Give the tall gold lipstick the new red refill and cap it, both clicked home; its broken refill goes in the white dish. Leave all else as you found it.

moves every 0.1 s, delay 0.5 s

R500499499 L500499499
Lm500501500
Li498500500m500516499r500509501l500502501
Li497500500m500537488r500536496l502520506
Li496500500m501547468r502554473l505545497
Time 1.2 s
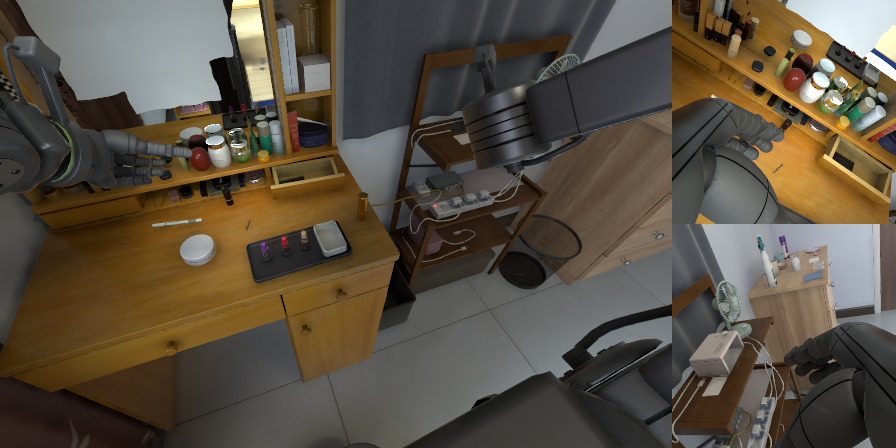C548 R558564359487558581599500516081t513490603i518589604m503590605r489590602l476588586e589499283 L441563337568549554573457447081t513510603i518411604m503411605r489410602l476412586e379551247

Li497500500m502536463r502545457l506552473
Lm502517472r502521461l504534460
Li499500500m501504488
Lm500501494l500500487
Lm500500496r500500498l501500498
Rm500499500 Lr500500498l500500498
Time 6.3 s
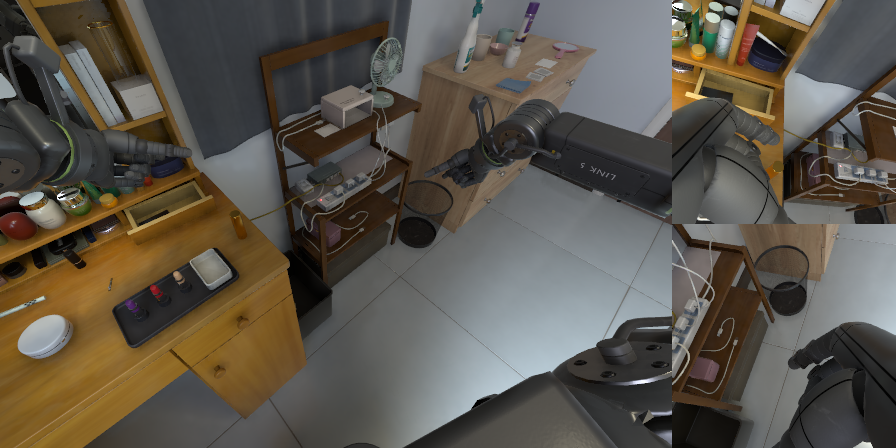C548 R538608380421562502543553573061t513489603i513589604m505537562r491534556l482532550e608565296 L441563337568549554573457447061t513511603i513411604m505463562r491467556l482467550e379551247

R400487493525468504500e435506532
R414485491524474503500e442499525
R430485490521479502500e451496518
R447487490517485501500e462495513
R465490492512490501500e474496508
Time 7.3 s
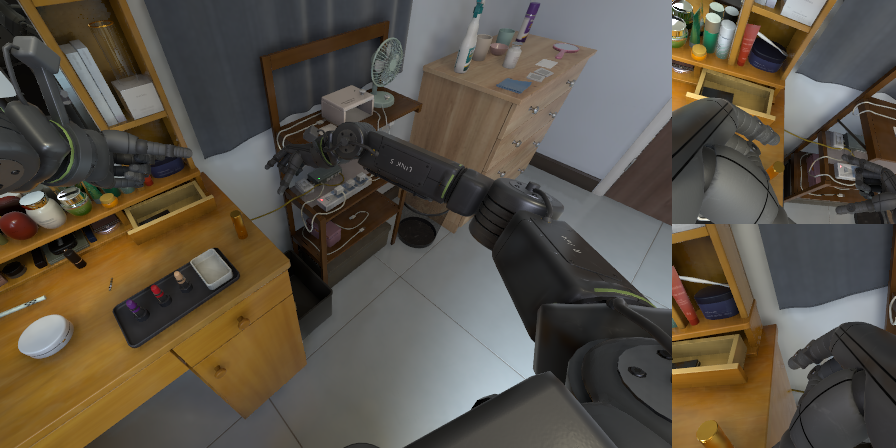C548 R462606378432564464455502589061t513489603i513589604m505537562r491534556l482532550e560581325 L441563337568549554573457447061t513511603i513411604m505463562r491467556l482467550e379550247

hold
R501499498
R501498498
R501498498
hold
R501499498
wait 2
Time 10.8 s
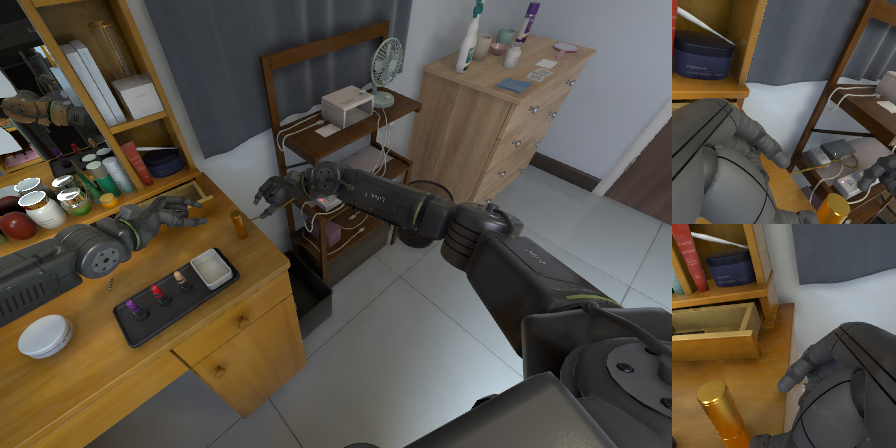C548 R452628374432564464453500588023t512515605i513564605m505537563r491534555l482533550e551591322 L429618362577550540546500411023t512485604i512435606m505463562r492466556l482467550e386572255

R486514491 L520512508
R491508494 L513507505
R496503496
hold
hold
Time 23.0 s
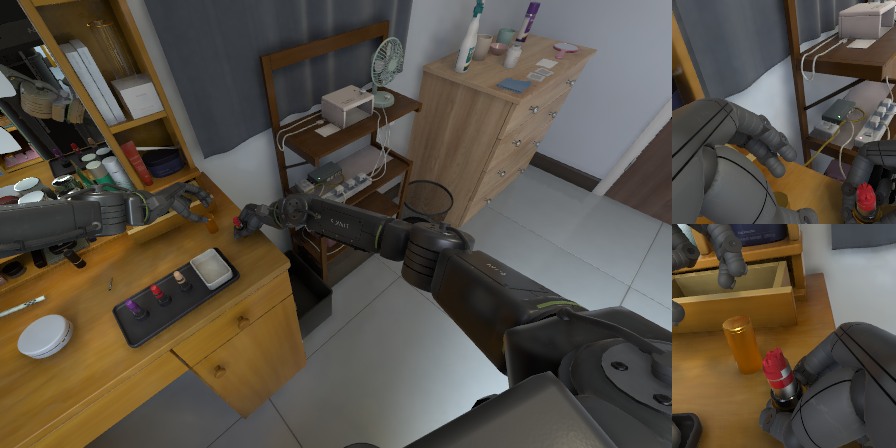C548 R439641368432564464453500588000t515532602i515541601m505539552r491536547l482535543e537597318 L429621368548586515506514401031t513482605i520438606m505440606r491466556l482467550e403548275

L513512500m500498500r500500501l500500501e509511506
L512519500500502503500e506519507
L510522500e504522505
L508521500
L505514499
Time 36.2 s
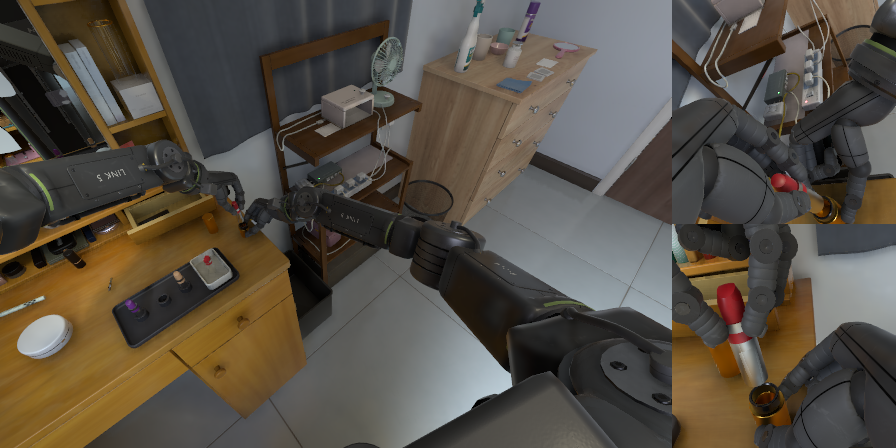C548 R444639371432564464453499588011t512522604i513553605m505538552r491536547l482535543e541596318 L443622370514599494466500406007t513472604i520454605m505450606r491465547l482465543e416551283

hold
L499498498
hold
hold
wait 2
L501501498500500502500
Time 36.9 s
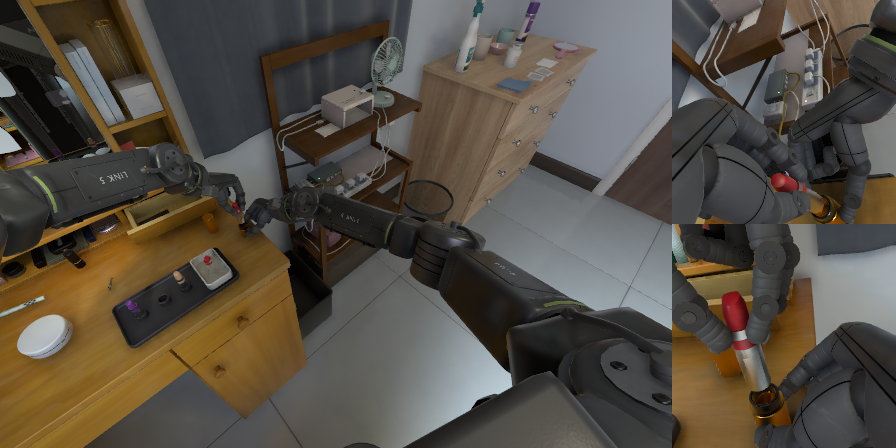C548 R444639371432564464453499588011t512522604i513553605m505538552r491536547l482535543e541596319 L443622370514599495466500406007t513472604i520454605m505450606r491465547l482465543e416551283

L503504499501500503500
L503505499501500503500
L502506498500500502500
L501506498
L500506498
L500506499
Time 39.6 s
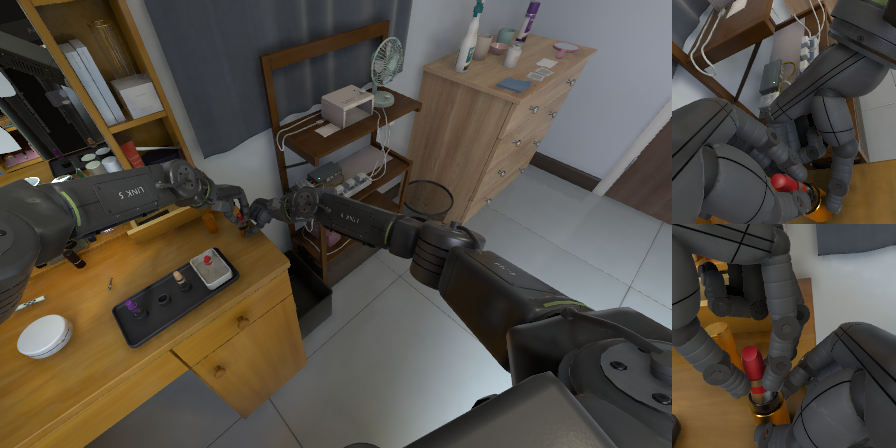C548 R444639371432564464453499588011t513523605i513554606m505538552r491536547l482535543e541596319 L443630370511599495466499406007t513472604i520454605m505450605r491465547l482465543e419555284

L500505498
L500507498
hold
hold
hold
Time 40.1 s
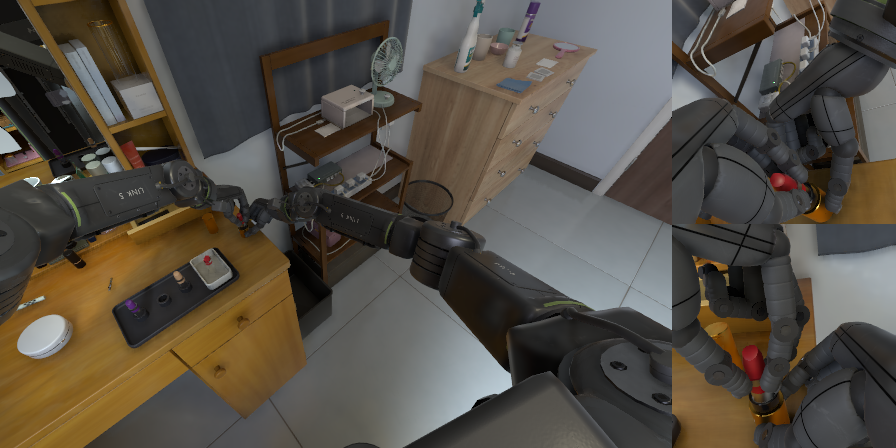C548 R444639371432564464453499588011t513523605i513554606m505538552r491536547l482535543e541596319 L443630370511599495466499406005t514471604i521456605m506451605r491464547l482465543e419556284

L500506498
L500505498
L500503498
L500500498t501480492m498511496r500500499
L500497498
hold
Lm500512494
L500500498
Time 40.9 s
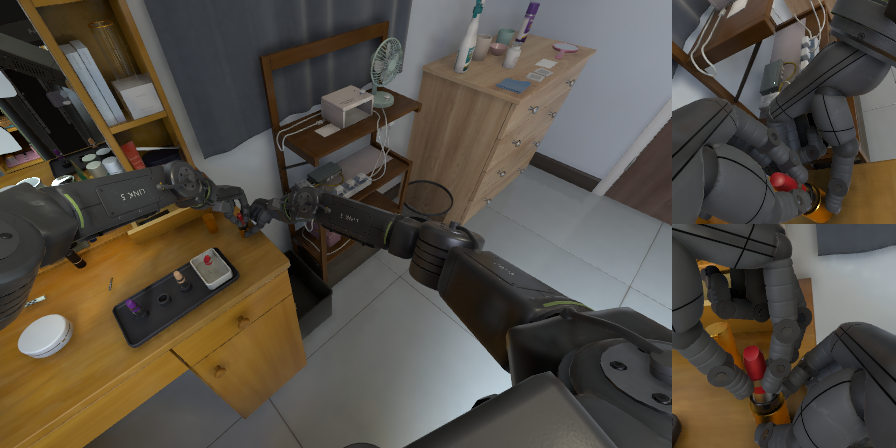C548 R444639371432564464453499588010t512523605i513554606m505538552r491536547l482535543e540597319 L443631371511599495466499406005t514471604i521456605m506451605r491464547l482465543e419557285

L500501498
hold
hold
Lt501485495i498505498m499509496
L501499498t500495499i499502500m500503499
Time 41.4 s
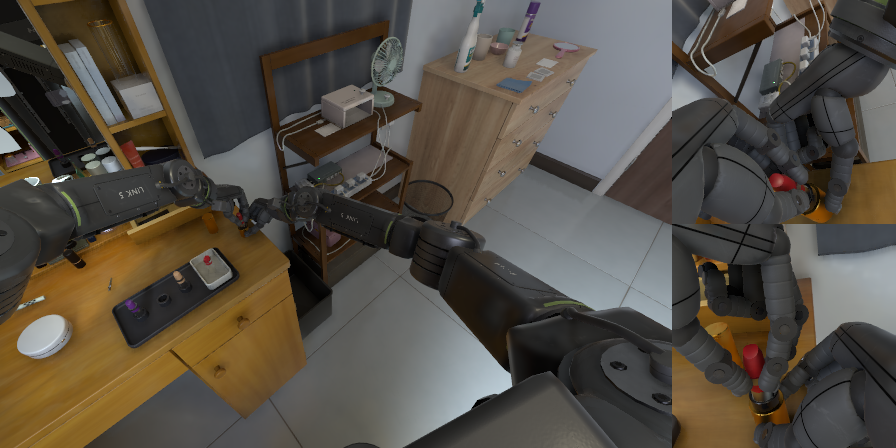C548 R444639371432564464453499588011t513523605i513554606m505538552r491536547l482535543e541596319 L443630370511599495466499406005t513471604i520457605m505451606r491464547l482465543e419556284

Lt500501500i500499500m500499500
Lt500501500
Lt500502500i500498500m500498500
Lt500502500i500498500m500498500
Lt500505500i501492500m500494500r500501501l500500501
L500498499t500510500i500484500m500490500r500502503l500501503
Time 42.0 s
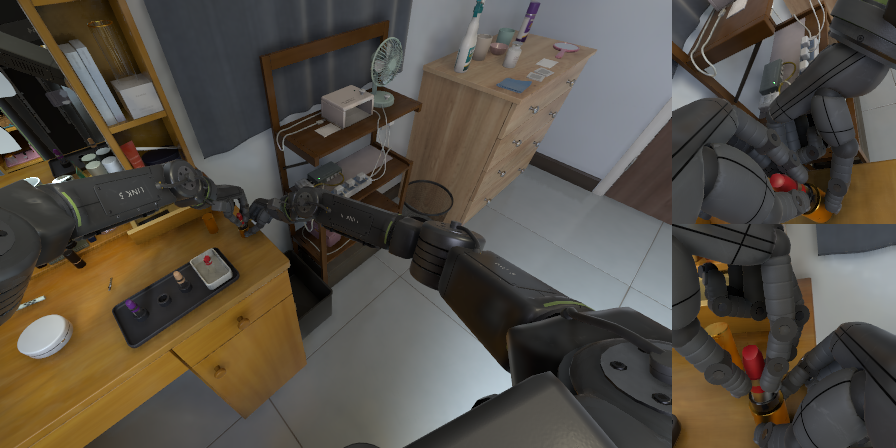C548 R444639371432564464453499588011t513523605i513554606m505538552r491536547l482535543e541596319 L443630370511599495466499406007t513472604i520456605m505450606r491464547l482465543e419556284

L499491499m500490500r500501505
L497482499i499490500r500501504l501501504
L492475500l500500503
L485473500500498499500r500500502
L472479501500495498500m500500499
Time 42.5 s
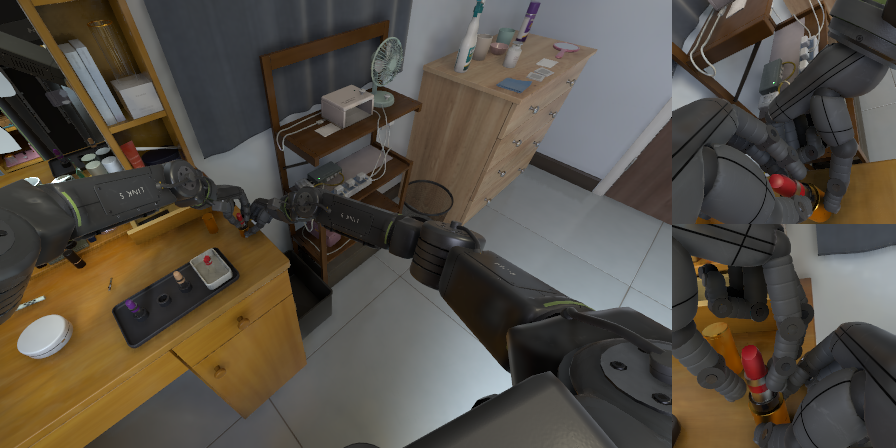C548 R444639371432564464453499588011t513523605i513554606m505538552r491536547l482535543e541596319 L443630370511599495466499406025t513480604i521444605m505441606r491466549l482466545e419556284

L459487502500492496500r500500502l500500501
L453494502500490496500
L454497502500490496500r500500502
L463498501500492497500
L473498500500495498500
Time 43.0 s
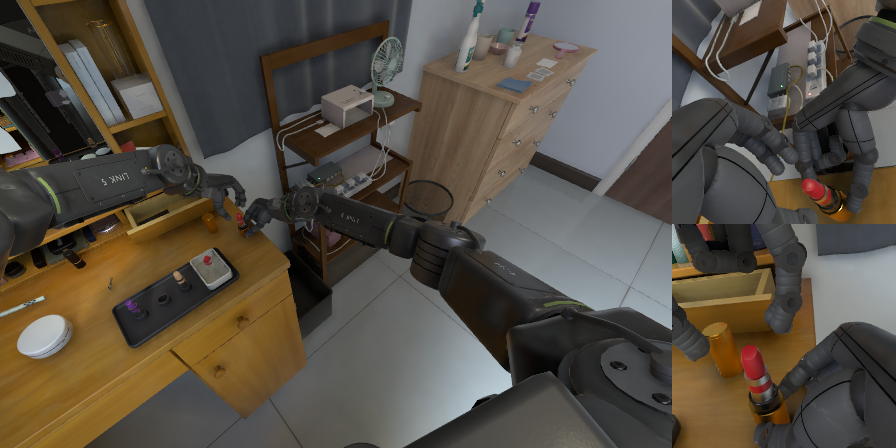C548 R444639371432564464453499588011t513523605i513554606m505538552r491536547l482535543e541596319 L438621371512599495469499405034t512484604i520438605m505437606r492466553l481466548e416550282

L485499499500497499500
hold
L499499498
hold
hold
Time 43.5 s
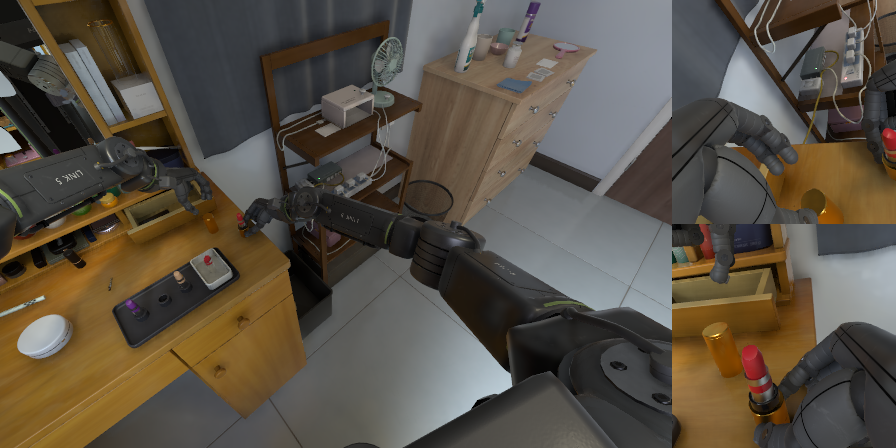C548 R444639371432564464453499588011t513523605i513554606m505538552r491536547l482535543e541596319 L420619373518598497481500402034t512484604i520438605m505437605r492466555l481466549e411555280

L504506500
L508515502
L510523502
L509525500
L507524498
L505520497500500500500
L503512497
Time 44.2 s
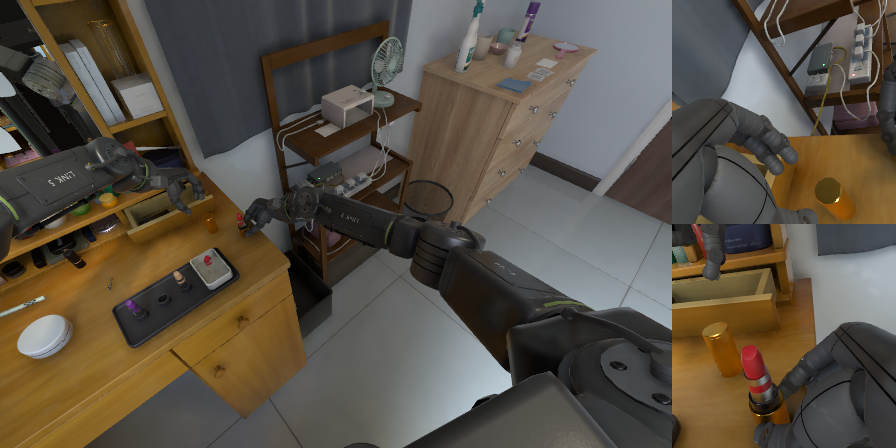C548 R444639371432564464453499588011t513523605i513554606m505538552r491536547l482535543e541596319 L419622373519598497482500402034t512484604i520438605m505437605r492466555l481466549e412558281

L502505497
hold
hold
L501499498
hold
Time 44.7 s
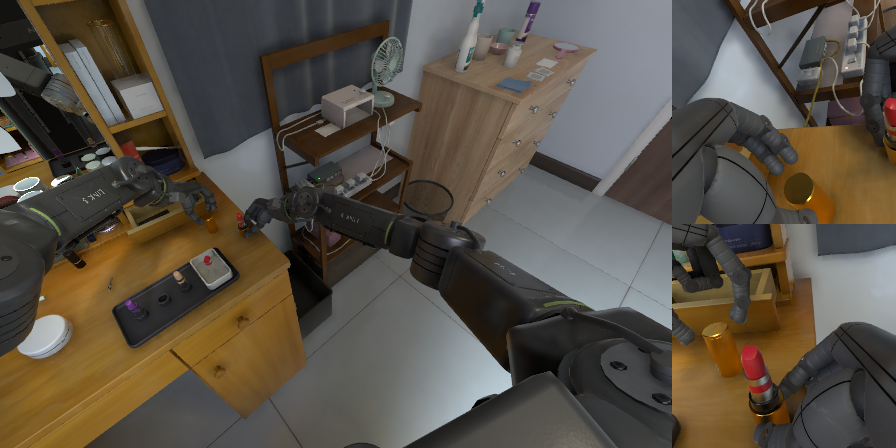C548 R444639371432564464453499588011t513523605i513554606m505538552r491536547l482535543e541596319 L422631374519598497482500402034t512484604i520438605m505437605r492466555l481466549e417566282

hold
hold
hold
hold
L501498497
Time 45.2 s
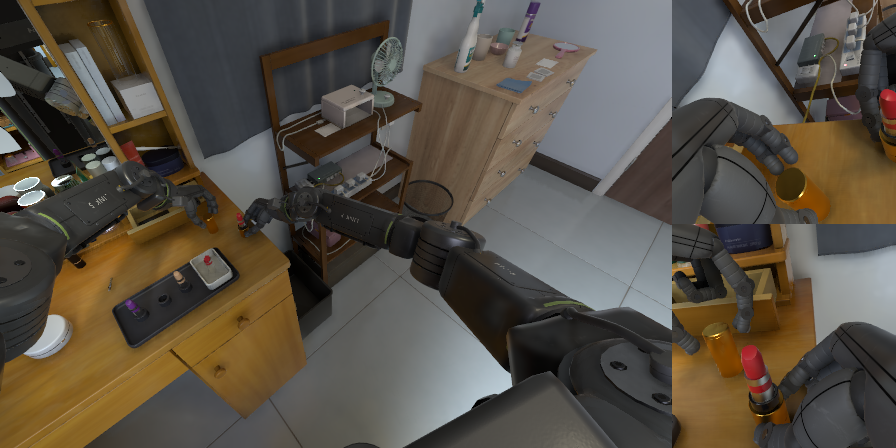C548 R444639371432564464453499588011t513523605i513554606m505538552r491536547l482535543e541596319 L422632374519598497482500402034t512484604i520438605m505437605r492466555l481466549e417566282

L501498496
hold
hold
hold
L500501498500499500500t500497500i500502500m500502500l501501501
L500502498t500495500i500505500m500504500
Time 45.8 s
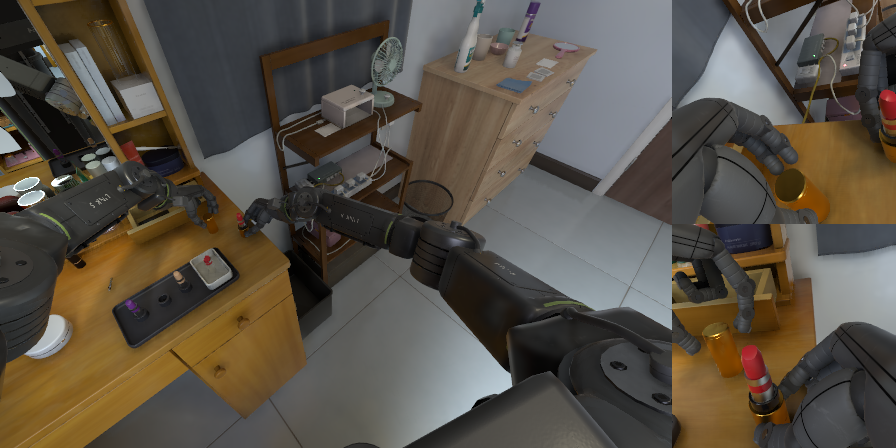C548 R444639371432564464453499588011t513523605i513554606m505538552r491536547l482535543e541596319 L422632374519598497482500402034t512484604i520438605m505437605r492466555l481466549e417566282

L500502497
Lt500496500i500505500m500504500
Lt500496500i500505500m500504500
Lt500496500i500505500m500504500
Lt500496500i500505500m500504500
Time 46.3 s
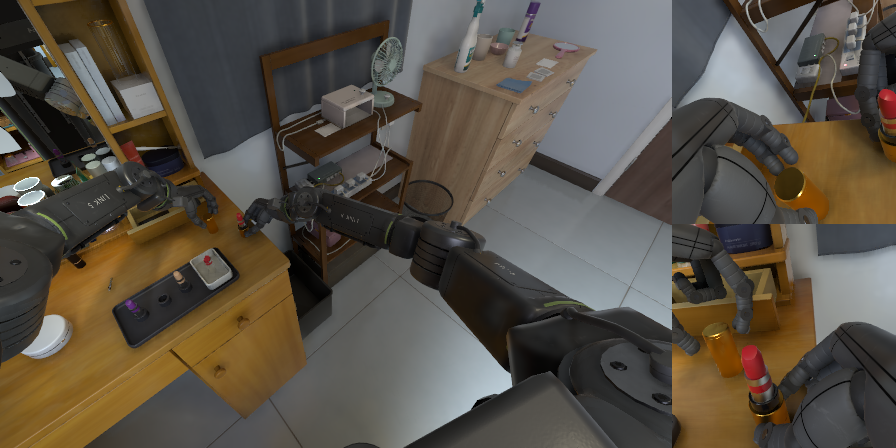C548 R444639371432564464453499588011t513523605i513554606m505538552r491536547l482535543e541596319 L422633374519598497483500401028t513481604i520441605m505440605r492466555l482467550e417566282

L501499498t500501500i499500500m500504500
Lt500499500i499501500m500500501
L501497498t501494498i499503499m500501499
L501489497t501489498i500505499m500502499r500500497l500500498
L500478497t501493498i500504499m500501499
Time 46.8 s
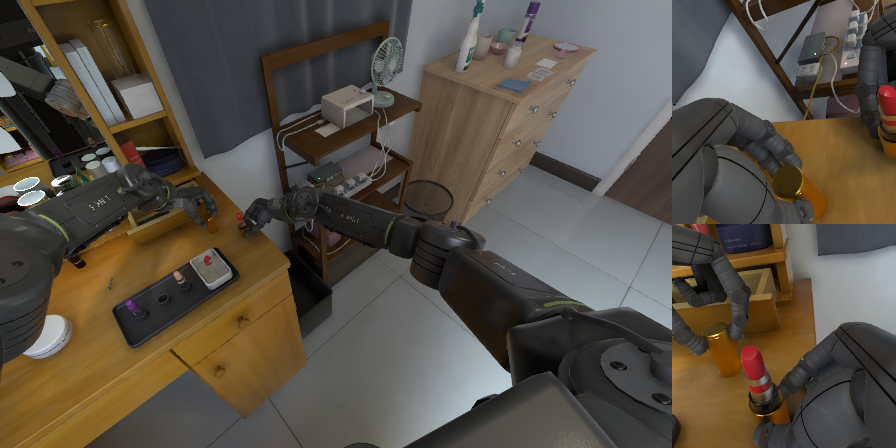C548 R444639371432564464453499588011t513523605i513554606m505538552r491536547l482535543e541596319 L422633373519598497483500401020t512478605i521446606m505445605r492466555l482467550e417566282

L500467497m500502499
L501459498t500494499i499505499m500503499r500500498l501500498
L503455498r500500498
L506457497500501500500t500493499r500500498l501499498
L521466494500505500500t501492498r500500498l500500498
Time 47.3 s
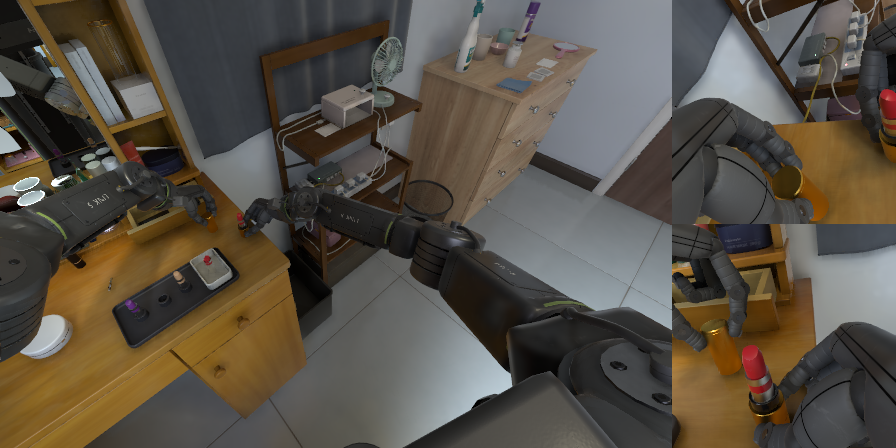C548 R444639371432564464453499588011t513523605i513554606m505538552r491536547l482535543e541596318 L422630373519598497483500401019t513476604i520446606m505445605r492466553l482467548e415563282

L536478492500509499500t501491498r500500498l500500498
L545490491500512499500m500503499r500499498l500500498
L545497491500512500500t501491497i499505498m500504498
L536504493500509500500r500499499l500499499
L524509494500505500500r500499499
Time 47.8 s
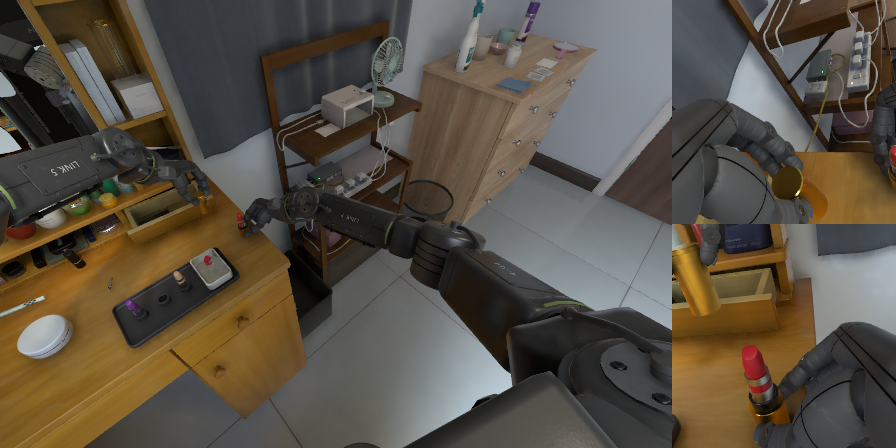C548 R444639371432564464453499588011t513523605i513554606m505538552r491536547l482535543e541596319 L425613373518598497481500402018t512477605i520446606m505445605r492466551l482467546e411549280

L512508496m500503499l500499499
L504504497500501499500
hold
Lt502491498r499499499
L500499499
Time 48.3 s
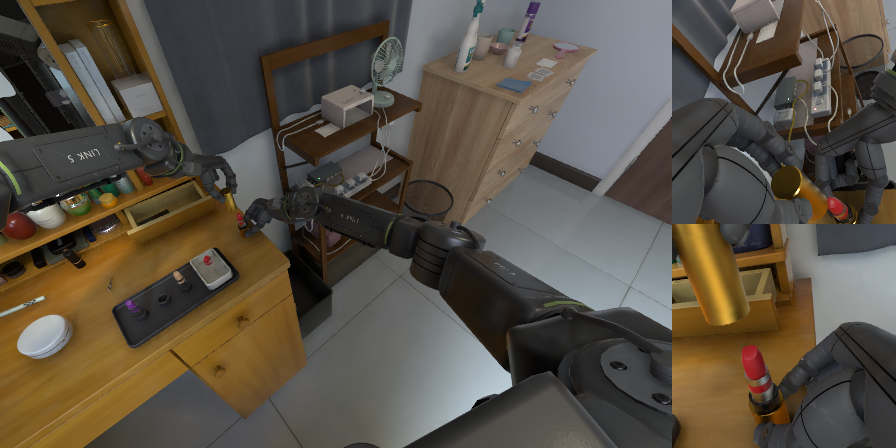C548 R444639371432564464453499588011t513523605i513554606m505538552r491536547l482535543e541596319 L441612370518598494467500406018t512476604i520447605m505445604r492465548l482466544e414545281

hold
hold
hold
hold
hold
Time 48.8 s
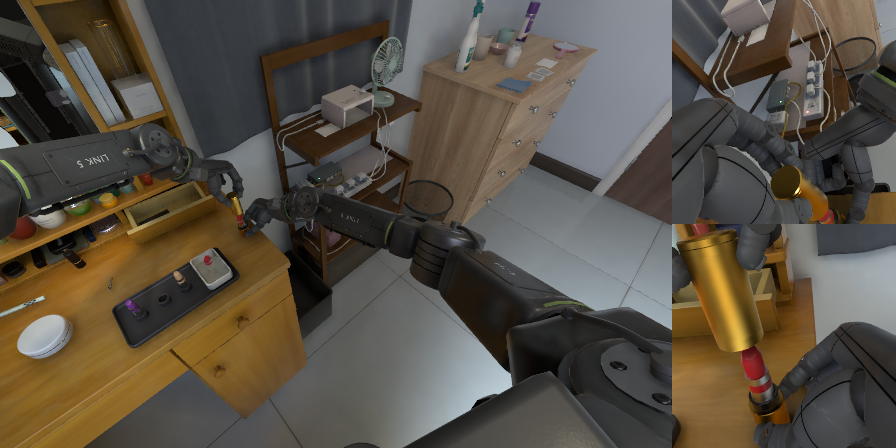C548 R444639371432564464453499588011t513523605i513554606m505538552r491536547l482535543e541596319 L443613370519598494466500406018t513476604i520446605m505445605r491464547l482465543e414546281

L500500499
hold
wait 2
L501501498501500503500
L501505498502502504500
L501511499502508504500
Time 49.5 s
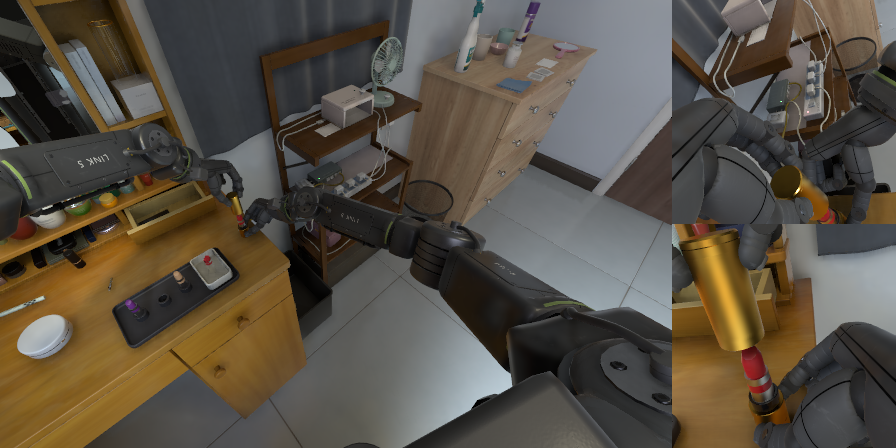C548 R444639371432564464453499588011t513523605i513554606m505538552r491536547l482535543e541596319 L442613370519598494466500406018t513476604i520446605m505445605r491464547l482465543e414547281

L501516499501515502500
L500520499501520501500
L500521499501520500500
L500517498500514499500t500491498m500504499
L501511497500507499500
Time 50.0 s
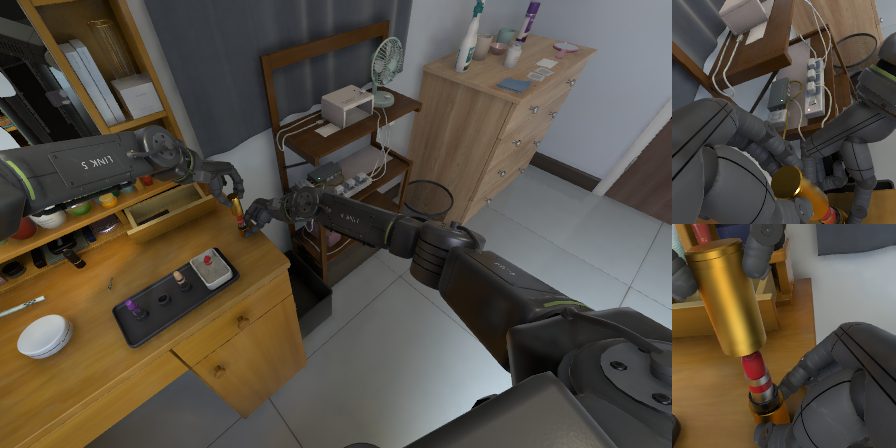C548 R444639371432564464453499588011t513523605i513554606m505538552r491536547l482535543e541596319 L443615370515599495463501407018t513476604i520446605m505445605r491464547l482465543e415547282

hold
L500501498
R500499498
L500499498
hold
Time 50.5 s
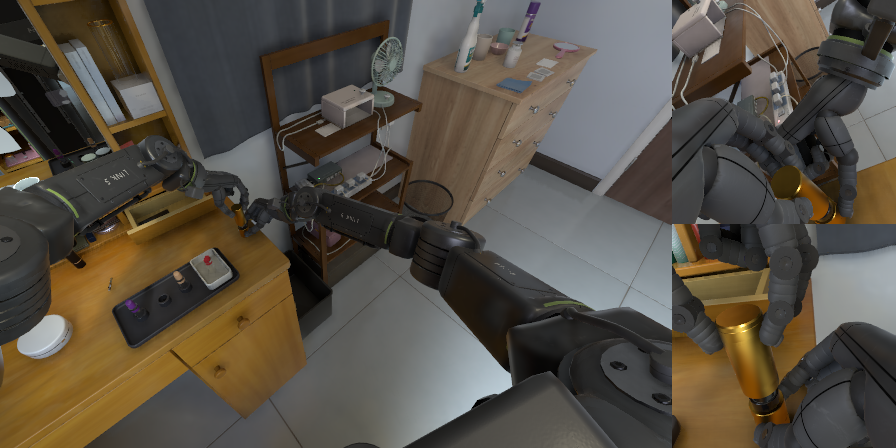C548 R444639371432564464453499588011t513523605i513554606m505538552r491536547l482535543e541596318 L443623370513599491442501419018t512476604i520446605m505445605r491464547l482465543e421561284

hold
hold
hold
L500499498500499500500
L500500498500496500500
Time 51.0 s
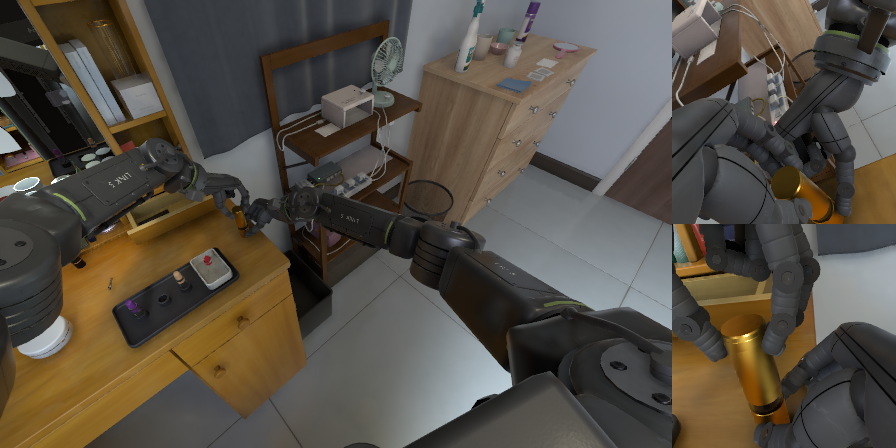C548 R444639371432564464453499588011t513523605i513554606m505538552r491536547l482535543e541596319 L443624370513599492442501419018t512476604i520446605m505445605r491464547l482465543e421562284

L500500498500493500500
L500500497500491501500
L500500497500491500500
L500501497500490500500
L500501498501490500500
L500501498500490500500
L500501498500491500500
L500502498500492500500
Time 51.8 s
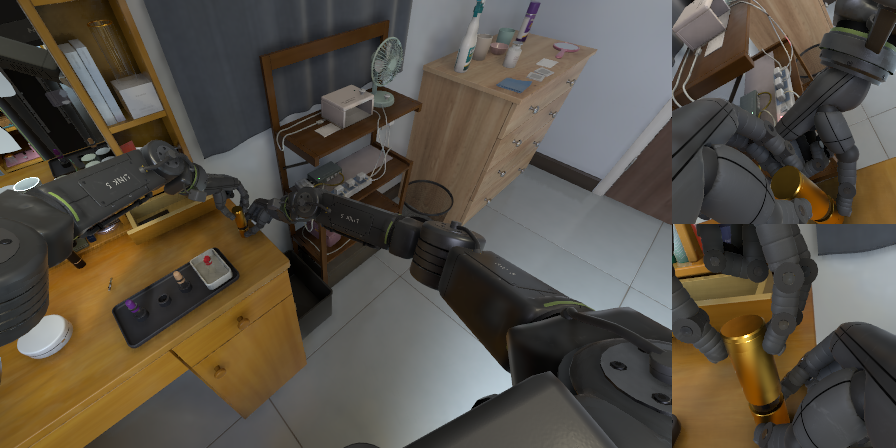C548 R444639371432564464453499588011t513523605i513554606m505538552r491536547l482535543e541596319 L443624370513599493449501414018t512476604i520446605m505445605r491464547l482465543e418559283

L500503498501494500500
L500504498
L500505498
L500506498t502491498
L500499499
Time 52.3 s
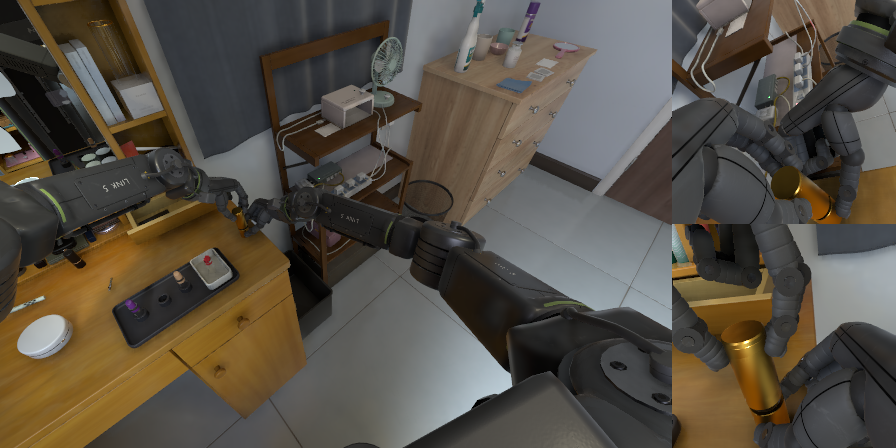C548 R444639371432564464453499588011t513523605i513554606m505538552r491536547l482535543e541596319 L442625370514599495463501407018t512476604i520446605m505445605r491464547l482465543e416555283

hold
hold
hold
hold
hold
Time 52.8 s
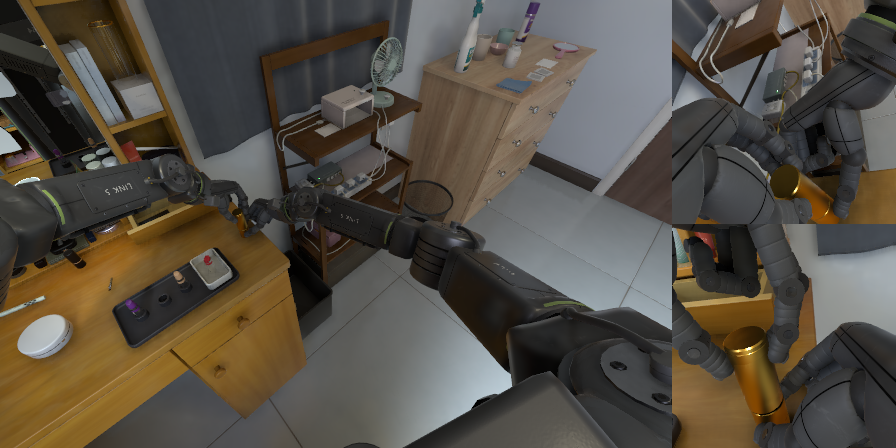C548 R444639371432564464453499588010t513523605i513554606m505538552r491536547l482535543e541597319 L442627370515599496466502406018t512476604i520447605m505445605r491464547l482465543e416555283

L501498498t501494499i500503500m500503499
L501497498t500498500i500501500m500501500
Lt500501500i500499500m500499500
Lt500501500m500498500
L500499498t500502500i500498500m500498500
L500498498t500502500i500497500m500497500
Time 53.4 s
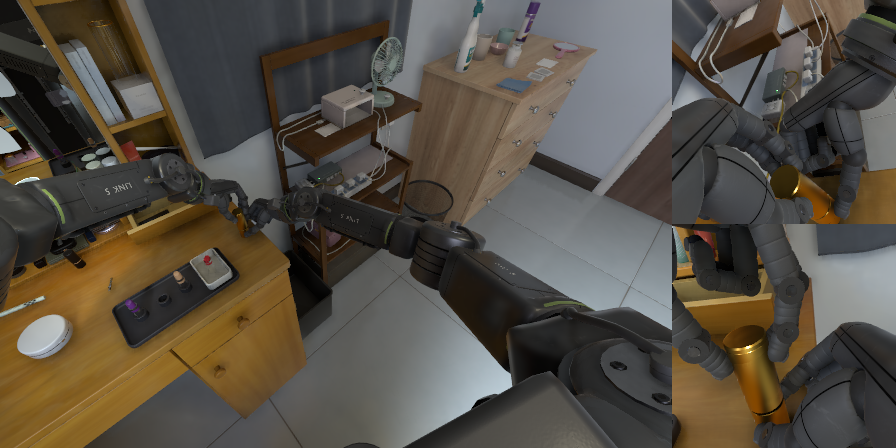C548 R444639371432564464453499588011t513523605i513554606m505538552r491536547l482535543e541596319 L442626370515599496466501406018t513476604i520446605m505445605r491464547l482465543e416554283

L500490499499500499500t500505500i500494500m500495500r500500501l500500501
L500482500498500499500t500504500m500496500r500502503l500501503
L502482507498500498500r501503504
L505488512498500498500i499498500r500500504l501501504
L506497512r500500502
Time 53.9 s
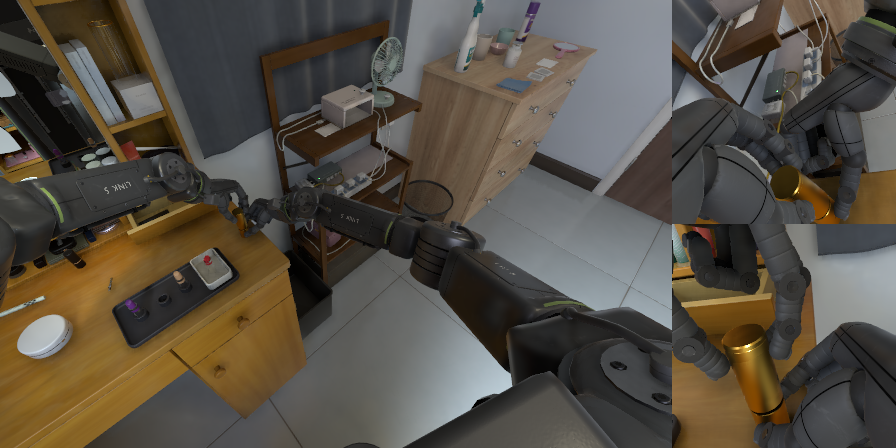C548 R444639371432564464453499588011t513523605i513554606m505538552r491536547l482535543e541596319 L443625370515599496466501406024t513479605i521443605m505442605r491464547l482465543e416554283

L504503507r500500502l500500503
L502507502r500500502
L501508499
L500510498r500500502
L500513499l501500501
